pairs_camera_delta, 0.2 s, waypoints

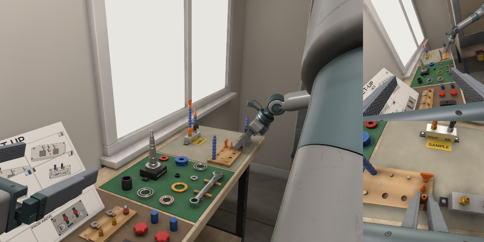R 254 112 1223, -49 69 53, 50 -28 82, 16. L -205 67 431, 25 -9 96, 94 27 -22, 128. Base. Camera 525, -1 -95 -31

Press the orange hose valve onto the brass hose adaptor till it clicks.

R: position x=+2 y=-22 z=-3 grip=-16 | L: position x=+0 y=+0 z=+0 rotation rx=+0.1 ry=+0.0 rz=+0.1 | base forward=+0 left=+0 turn_left=+0.0
